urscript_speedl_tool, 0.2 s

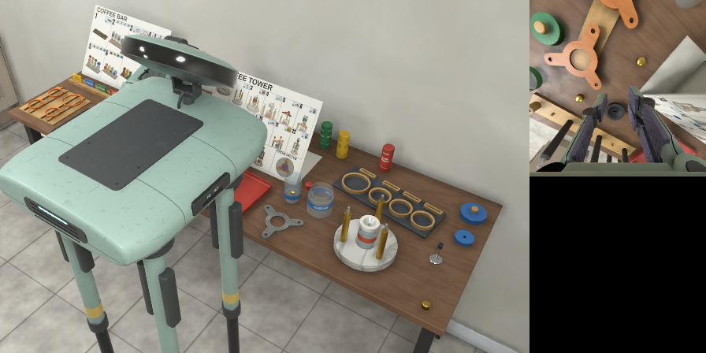R -282 1124 1638, 1 100 -2, 100 -1 4, 34. Base. Camera 1253, 1 66 75, 100 -2 0

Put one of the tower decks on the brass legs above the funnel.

speedl(in_tool([0.148, -0.156, 0.116, -0.01, 0.00, 0.04]), a=5)
rq_move(183)
set_base([0.000, 0.000, 0.00])
